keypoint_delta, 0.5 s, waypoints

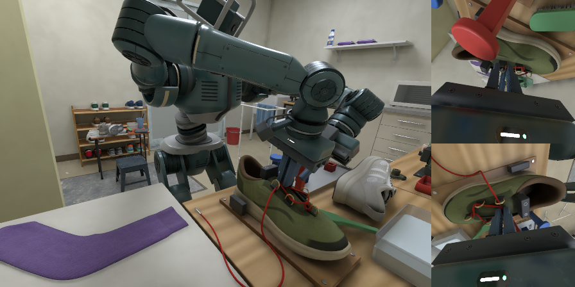R 162 205 398, -2 96 27, -55 -24 80, 5. L 202 198 424, -66 72 -22, 54 25 -80, 16. Base. Camera 1129, 1 31 95, 100 -5 0

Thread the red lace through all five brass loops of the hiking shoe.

R507500505499499506505501498 L494510500500500500500500500 B499500500
